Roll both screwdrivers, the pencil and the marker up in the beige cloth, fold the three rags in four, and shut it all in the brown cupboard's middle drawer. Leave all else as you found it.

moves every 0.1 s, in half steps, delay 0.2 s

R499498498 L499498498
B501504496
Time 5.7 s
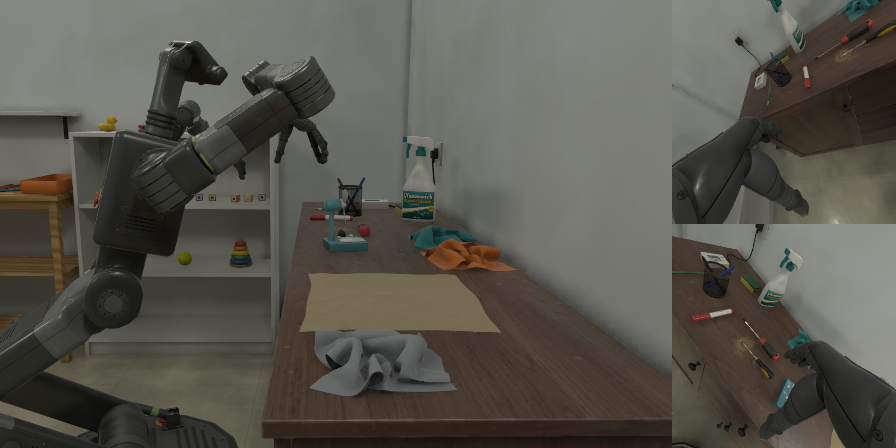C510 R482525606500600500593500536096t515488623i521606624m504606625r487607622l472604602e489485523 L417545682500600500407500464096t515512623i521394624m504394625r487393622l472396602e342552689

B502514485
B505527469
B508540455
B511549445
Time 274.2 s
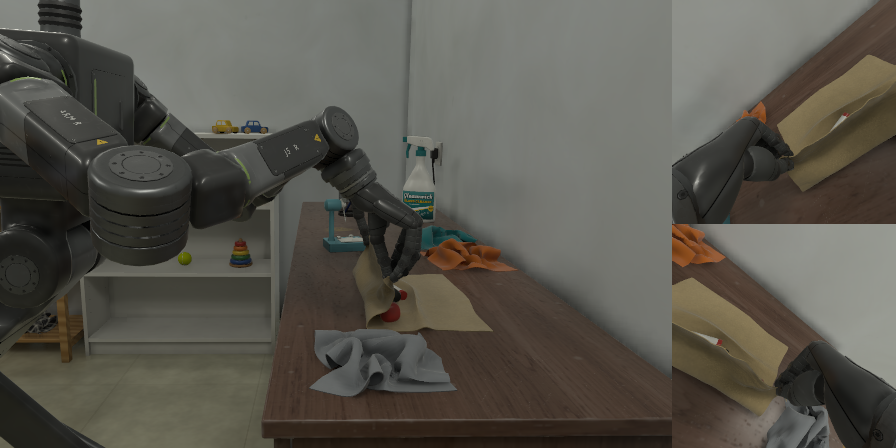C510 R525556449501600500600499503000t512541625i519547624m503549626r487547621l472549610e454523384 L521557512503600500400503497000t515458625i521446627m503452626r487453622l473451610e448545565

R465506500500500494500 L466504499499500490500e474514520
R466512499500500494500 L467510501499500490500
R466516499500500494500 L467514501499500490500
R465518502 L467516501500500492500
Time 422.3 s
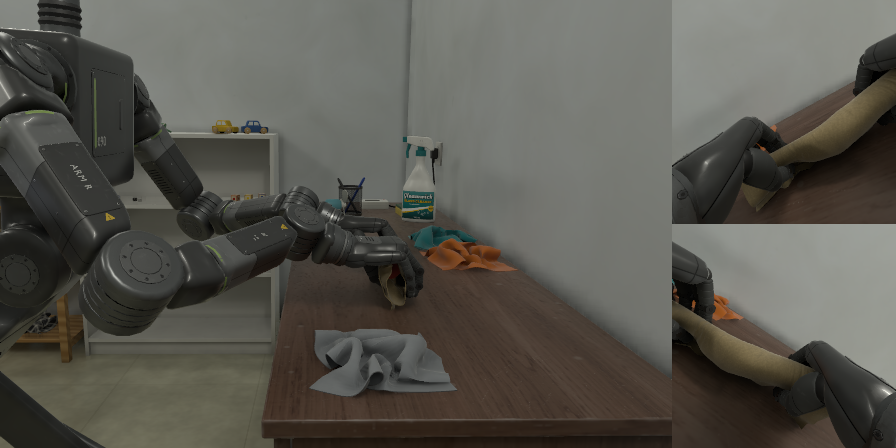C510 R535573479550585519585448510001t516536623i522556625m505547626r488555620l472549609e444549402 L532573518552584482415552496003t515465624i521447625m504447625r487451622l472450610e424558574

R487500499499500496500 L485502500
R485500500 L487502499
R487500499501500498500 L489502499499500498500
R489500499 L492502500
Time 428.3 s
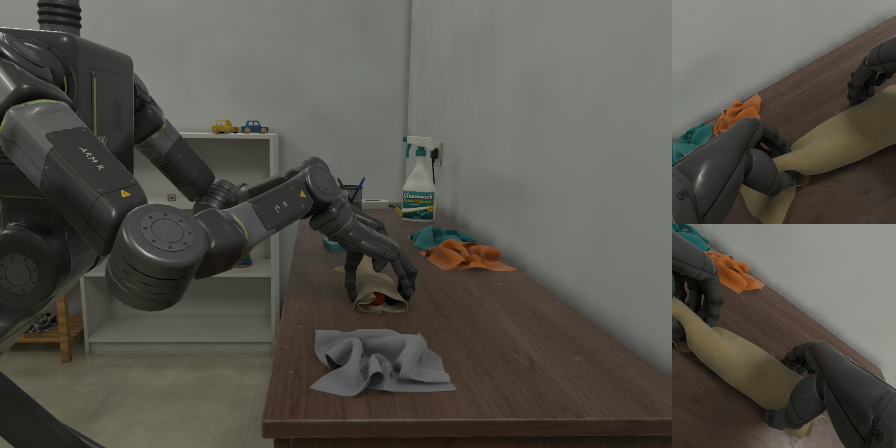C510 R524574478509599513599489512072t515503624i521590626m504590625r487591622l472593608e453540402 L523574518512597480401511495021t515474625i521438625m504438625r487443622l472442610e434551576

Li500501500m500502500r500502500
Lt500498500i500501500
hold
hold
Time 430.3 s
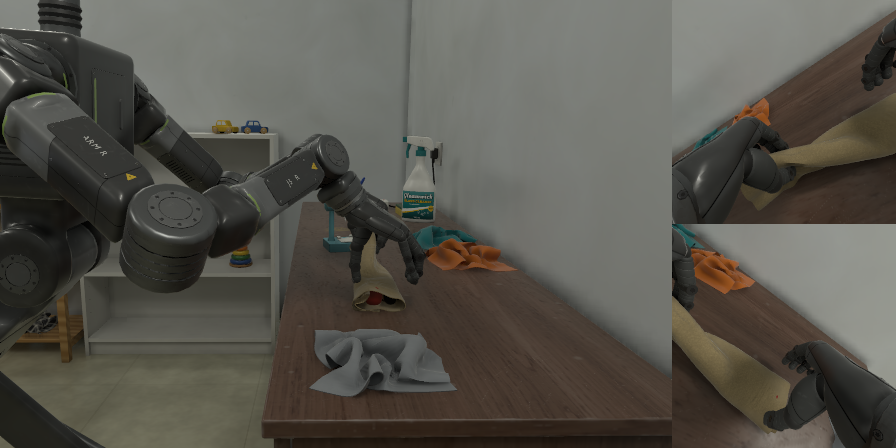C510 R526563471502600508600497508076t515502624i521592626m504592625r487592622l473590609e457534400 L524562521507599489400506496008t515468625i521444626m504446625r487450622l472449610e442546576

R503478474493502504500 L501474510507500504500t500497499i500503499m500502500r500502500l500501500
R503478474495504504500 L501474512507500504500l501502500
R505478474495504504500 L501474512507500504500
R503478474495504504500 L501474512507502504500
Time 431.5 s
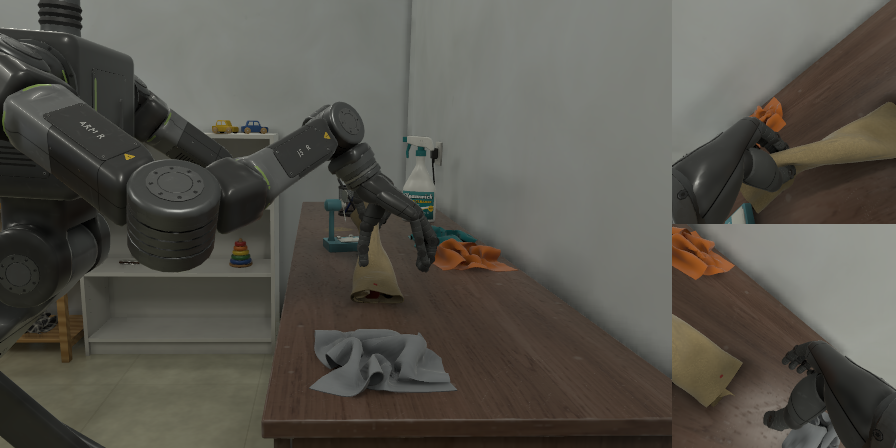C510 R528555459496600500600504503076t515502624i521592626m504592625r487592622l473590609e460527397 L525552527500600500400500497006t515467624i521445626m504447625r487452622l473451610e449538576

hold
hold
hold
hold
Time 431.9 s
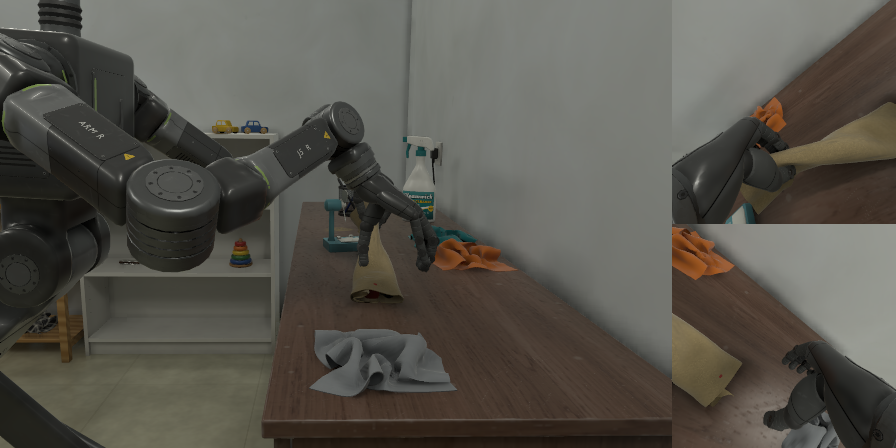C510 R528555459496600500600504503076t515502624i521592626m504592625r487592622l473590609e460527397 L525552527500600500400500497006t515467624i521445626m504447625r487452622l473451610e449538575

hold
hold
hold
hold
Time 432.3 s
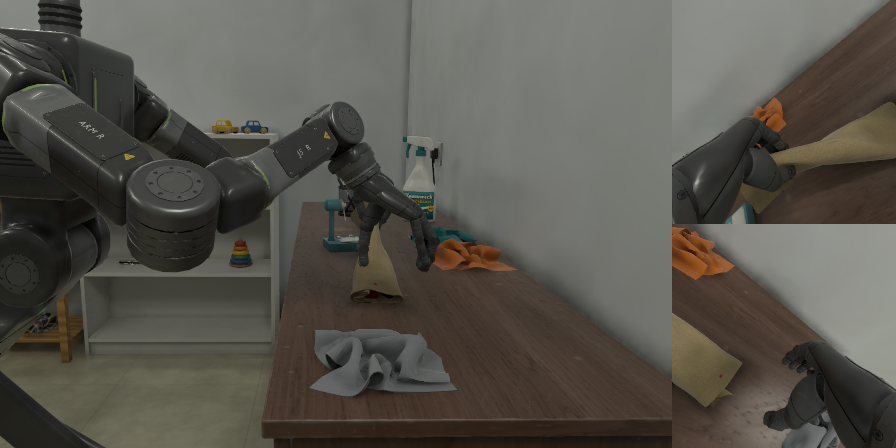C510 R528555459496600500600504503076t515502624i521592626m504592625r487592622l473590609e460527397 L525552527500600500400500497006t515467624i521445626m504447625r487452622l473451610e449538575

L496498501
L496500501
L494502502
L492504502499500502500
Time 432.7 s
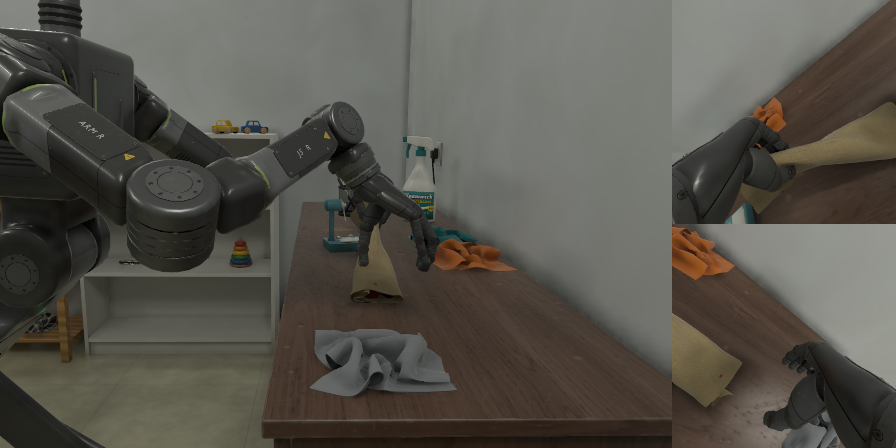C510 R528555459496600500600504503076t515502624i521592626m504592625r487592622l473590609e460527397 L525552527500600500400500497006t515467624i521445626m504447625r487452622l473451610e449538576

L488506501
L488506501499500502500e495500510
L488506501499500502500
L490504503499500502500
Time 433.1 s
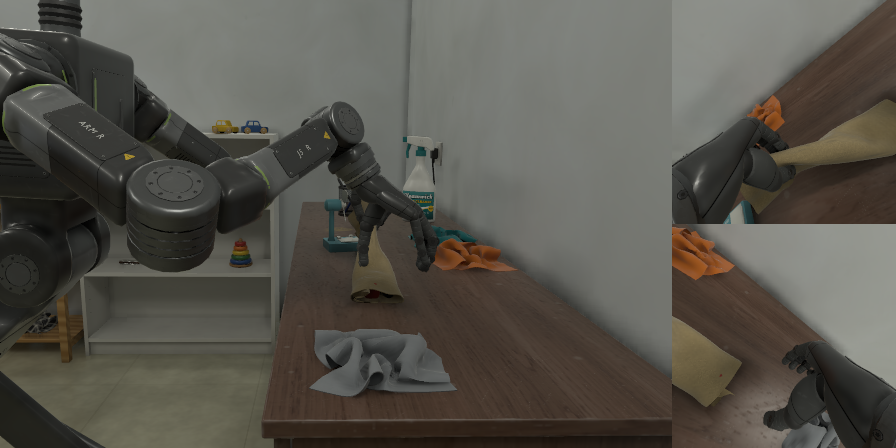C510 R528555459496600500600504503076t515502624i521592626m504592625r487592622l473590609e460527397 L523554527498600499400498497006t515467624i521445626m504447625r487452622l473451610e448539576

L490506501497500503500
L490506501
L488506501499500502500
L488506501499500502500
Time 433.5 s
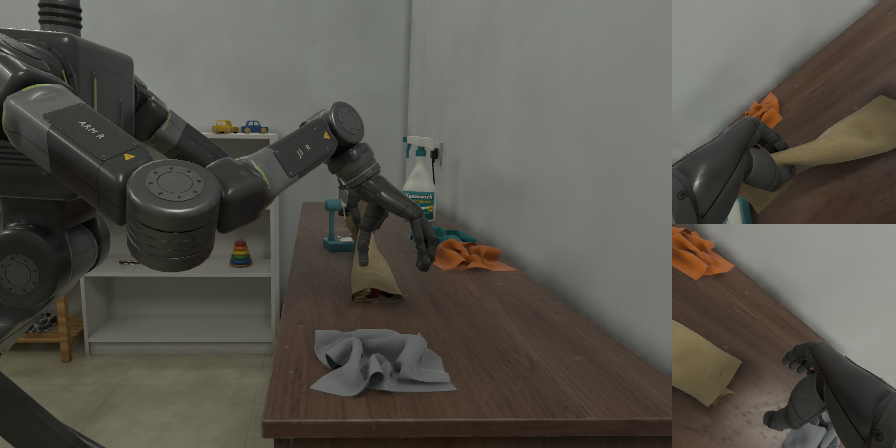C510 R528555459496600500600504503076t515502624i521592626m504592625r487592622l473590609e460527397 L521556527497600498400497497006t515467624i521445626m504447625r487452622l473451610e447539578

L488506501
L490506501499500502500
L490506501499500502500
L490506501499500502500
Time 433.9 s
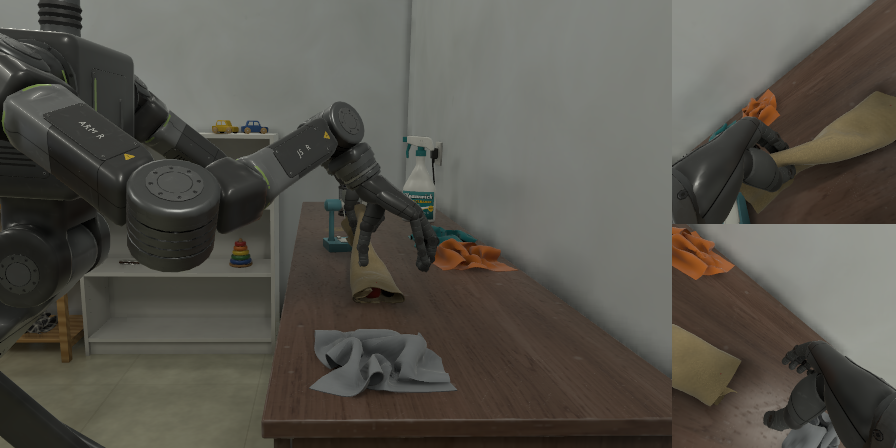C510 R528555459496600500600504503076t515502624i521592626m504592625r487592622l473590609e460527397 L519557527495600497400495497006t515467624i521445626m504447625r487452622l473451610e445540578

L490506501499500502500
L490508501499500502500
L490508503499500502500
L490508503497500503500
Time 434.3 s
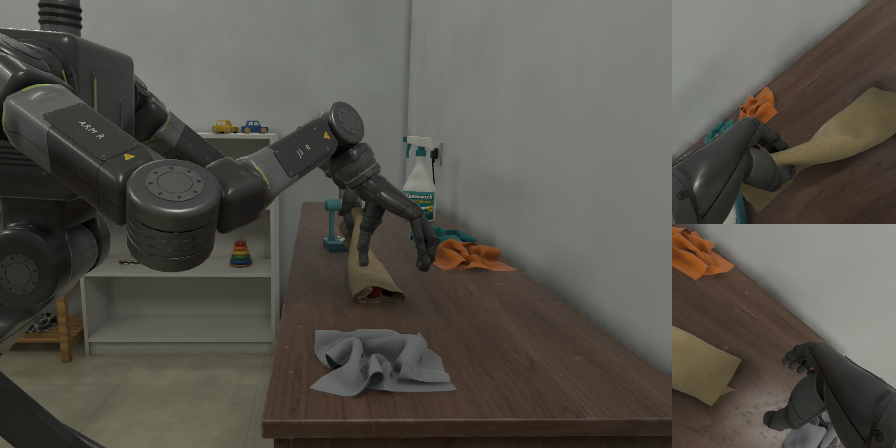C510 R528555459496600500600504503076t515502624i521592626m504592625r487592622l473590609e460527397 L518559528493600496400493497006t515467624i521445626m504447625r487452622l473451610e444541579

L492508502
L494510500
L494510502498500501500
L494510502499500502500
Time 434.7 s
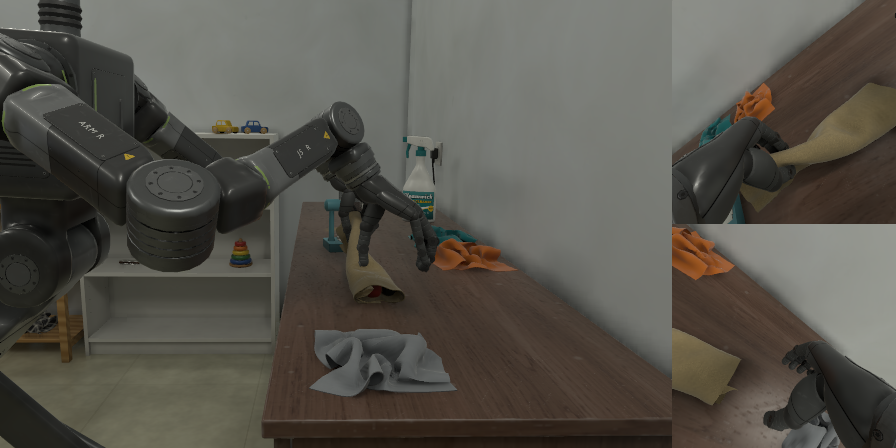C510 R528555459496600500600504503076t515502624i521592626m504592625r487592622l473590609e460527397 L517561528492600495400492497006t515467624i521445626m504447625r487452622l473451610e443542579

L497510503499500502500
L499510502498500501500
L501510502498500501500
L501510502498500501500
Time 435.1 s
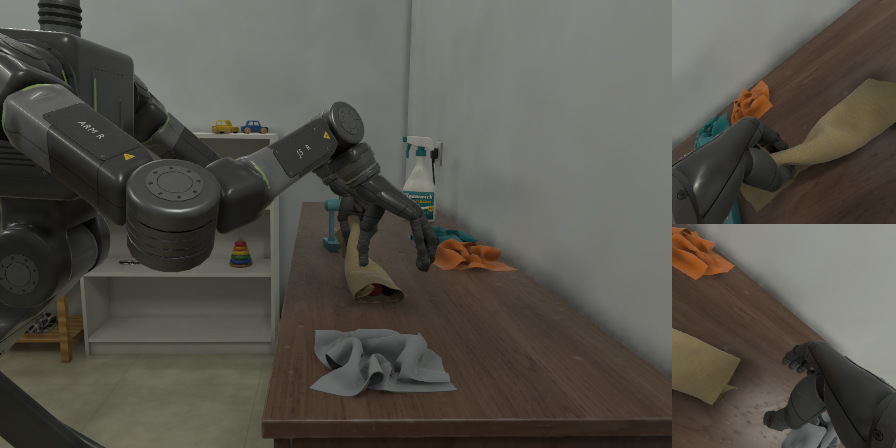C510 R528555459496600500600504503076t515502624i521592626m504592625r487592622l473590609e460527397 L516564528491599494400491497005t515467624i521445626m504447625r487452622l473451610e442543580

L501510502498500501500
L501510502498500501500
L501510504498500501500
L503510503
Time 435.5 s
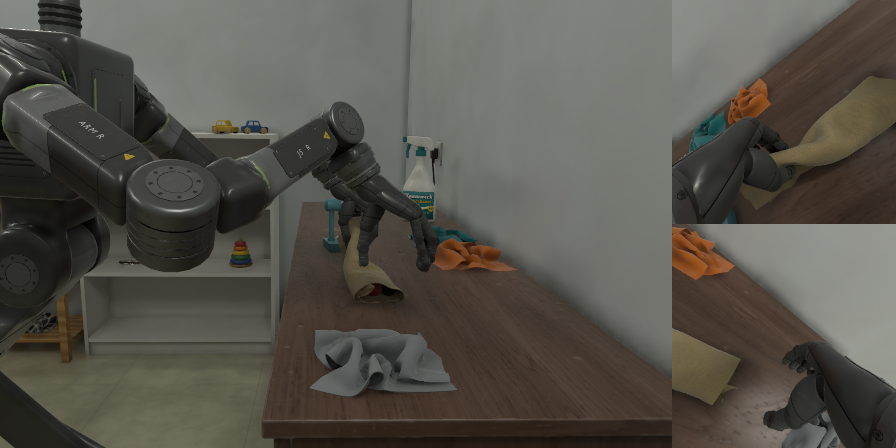C510 R528555459496600500600504503076t515502624i521592626m504592625r487592622l473590609e460527397 L517566529490599492401490497005t515467624i521445625m504447625r487452622l473451610e441544580

L504510501
L504508501
L502508501498500499500
L503508503
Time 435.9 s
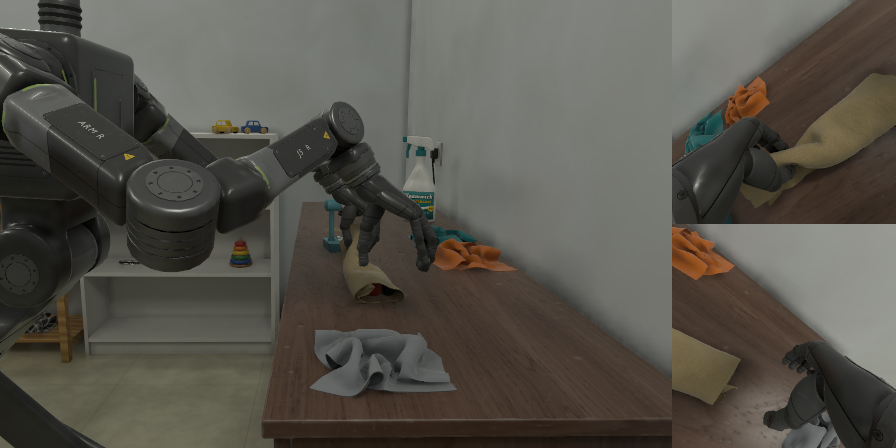C510 R528555459496600500600504503076t515502624i521592626m504592625r487592622l473590609e460527397 L518568529490599492401490497005t515467624i521446625m504447625r487452622l473451610e440544580

L505508503499500496500
L505508503
L504510501501500496500
L504510501
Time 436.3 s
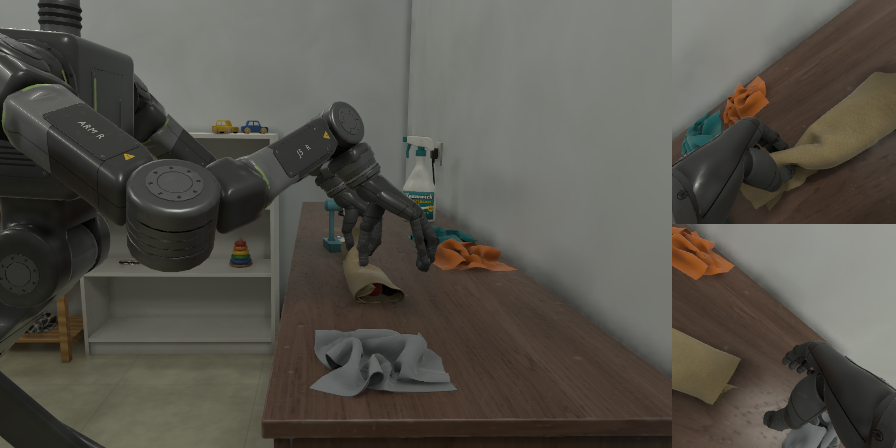C510 R528555459496600500600504503076t515502624i521592626m504592625r487592622l473590609e460527397 L519571530492599491400492498005t515467624i521446625m504447625r487452622l473451610e439545580

L504508501501500496500
L505508503
L504506501
L502504501499498498500
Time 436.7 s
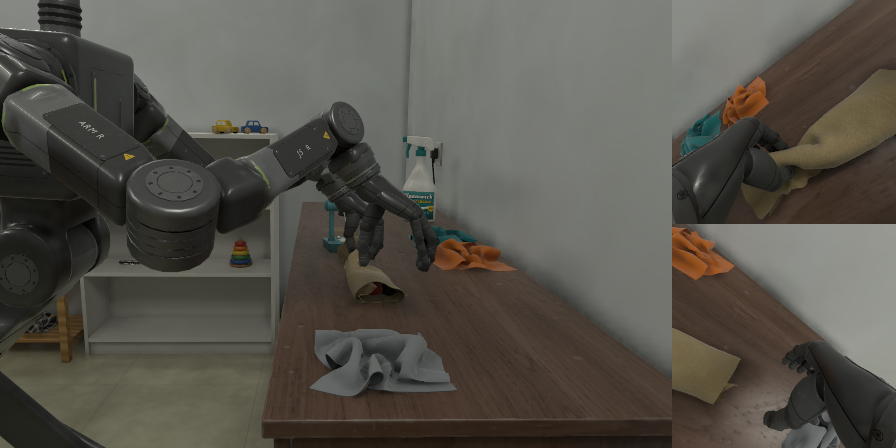C510 R528555459496600500600504503076t515502624i521592626m504592625r487592622l473590609e460527397 L520572530494599491400494498005t515467624i521446625m504447626r487452622l473451610e438546580

L502502499
hold
hold
L498500501
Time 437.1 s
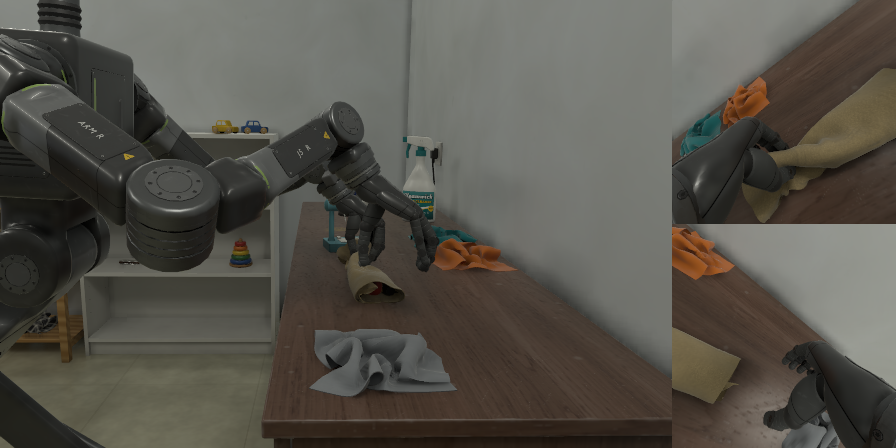C510 R528555459496600500600504503076t515502624i521592626m504592625r487592622l473590609e460527397 L521573530495599491400495497005t515467624i521446625m504447626r487452622l473451610e438546580

hold
hold
Lt499500500i500498500m500498500r500498500l499497500
Lt499510501i501487502m499486501r499488501l495485502
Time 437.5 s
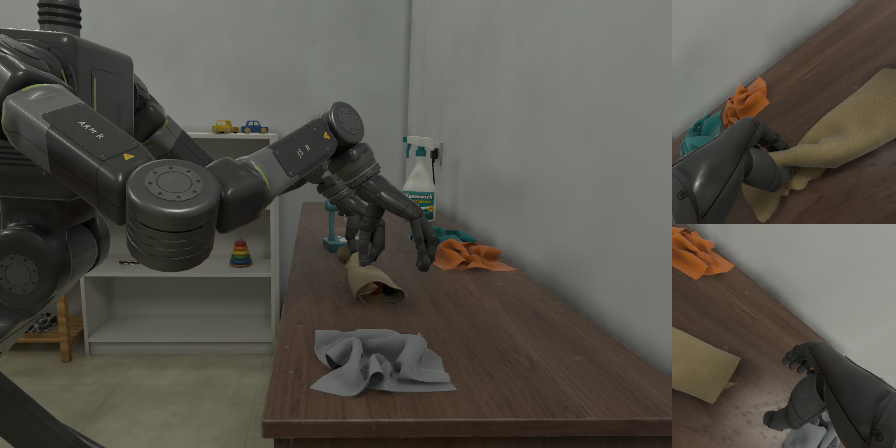C510 R528555459496600500600504503076t515502624i521592626m504592625r487592622l473590609e460527397 L521573530495599491400495497005t516467624i521446625m504447626r487452622l473451610e438546580

Lt499520500i500475501m500479500r499470502l498469501
Lt500522500i500473500m500477500r500471500l501469500
Lt500519499r501481499l503479498
Lt500509499m500488499r502491498l502490498
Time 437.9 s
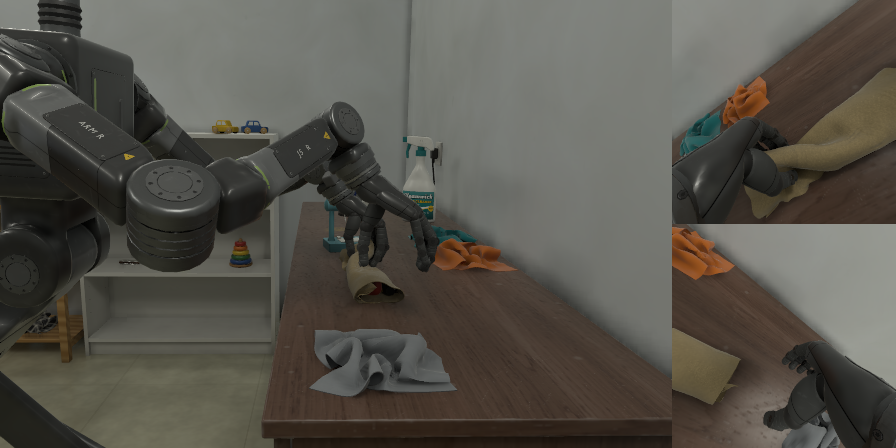C510 R528555459496600500600504503076t515502624i521592626m504592625r487592622l473590609e460527397 L521573530495599491400494497043t515483625i521424627m504427626r486427624l470423611e438546580

Lt500502500r501494499l501496499
hold
hold
Lr500499500
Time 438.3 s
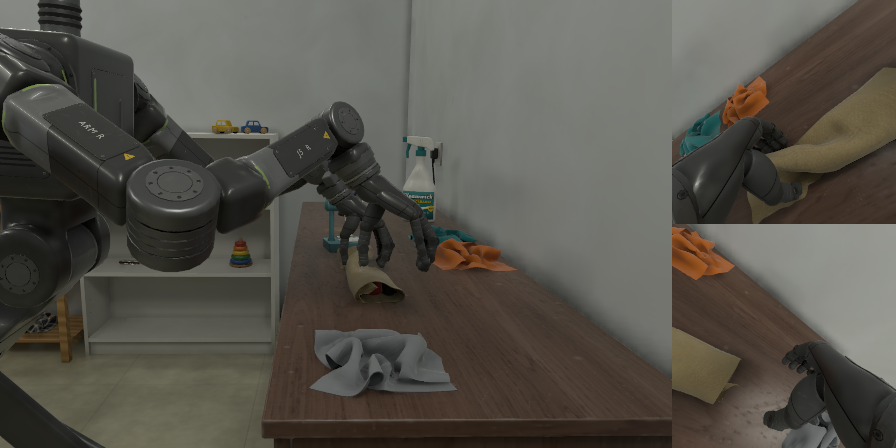C510 R528555459496600500600504503076t515502624i521592626m504592625r487592622l473590609e460527397 L521573530495599491400495497060t515491624i521416626m504416625r488416622l472413609e438546580

hold
hold
hold
hold
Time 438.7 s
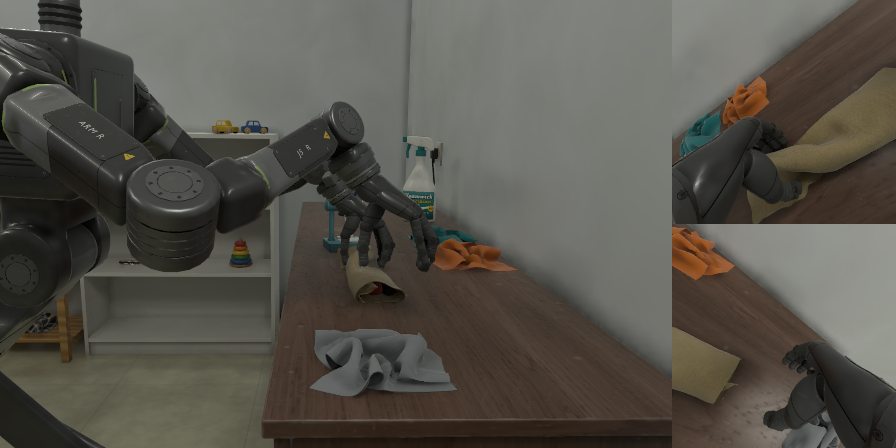C510 R528555459496600500600504503076t515502624i521592626m504592625r487592622l473590609e460527397 L521573530495599491400495497060t515491625i521416626m504415625r488416622l472413609e438546580

hold
hold
hold
hold
hold
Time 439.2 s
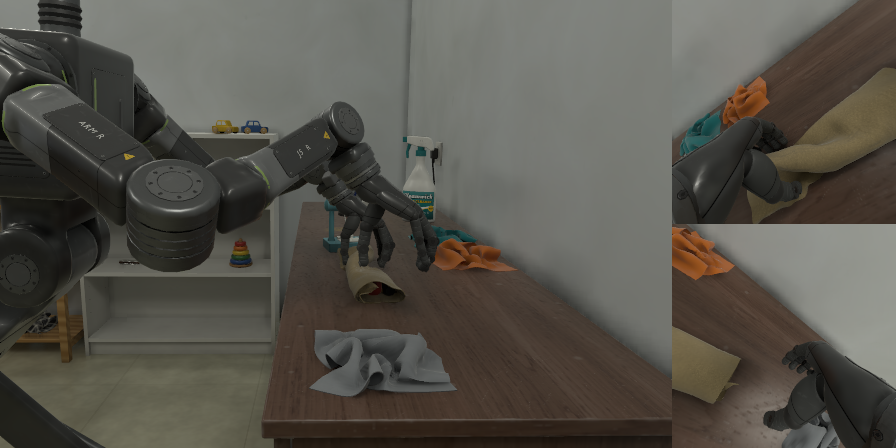C510 R528555459496600500600504503076t515502624i521592626m504592625r487592622l473590609e460527397 L521573530495599491400495497060t515491625i521416626m504415625r488416622l472413609e438546580

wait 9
R498498499502500499500t500506500i500495500m500494500r500495500l500495500 L498494501t500495500i500504500m500505500r500505500l500504500
R496502495504500499500t500512500i500489500m500489500r500489500l500489500 L498490501502500499500
R493506491508500500500t500512500i500489500m500488500r500488500l500489500 L498484501i500504500m500505500r500505500l500504500
R488510489512500499500t500511500i500489500m500488500r500488500l499496500 L498480499503502497500t500496500i500505500m500504500r500503500l500503500
R485514485518500497500t500501500i500499500m500499500r500495500l500499500 L498474499503502497500t501492499i500505499m500502500l500503500
R485514484520500496500t500508500i500496500m500499500r500495500l500497500 L496472501506500498500t500499500i500502500m500502500l500501500
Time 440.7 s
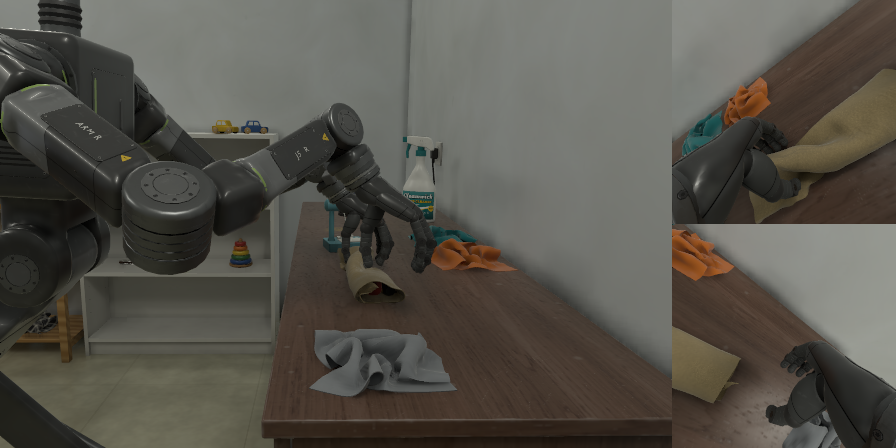C510 R527556458496600503600503503053t515513624i521582626m504581625r487581622l473580609e457529394 L521572530495600492400495497051t515486625i521420626m504421625r488421622l472418610e439546580

R485516485520500496500t500502500i500496500m500497500 L493470504506500498500t500493499i500505499m500503499r500501500l500501500
R486516487522500496500t500504500e465512464 L489472505t499502500i500499500m500501500
R486518487522500498500t500505499i500496499m500497500 L488474508503500497500i500499500
R487516489523500500500t500501500i500499500 L484476511505500496500
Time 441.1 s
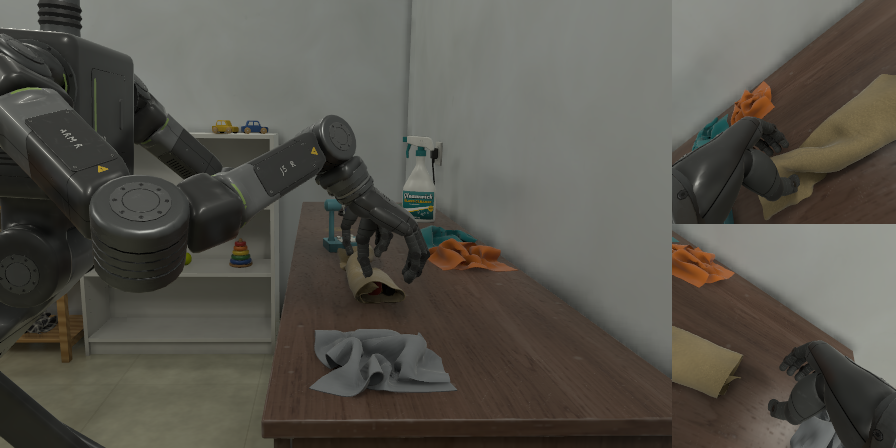C510 R525559456499599516600501503043t515518624i521576626m504576625r487575622l473577609e451532388 L520567530497600495400497497041t515480624i521425625m504424625r488422622l472420610e440544581

R487516491523500502500 L482476511505500496500
R487518491523500502500 L481478512505500496500
R488518493521500500500 L481480512
R488514495516500499500 L482484511504500499500
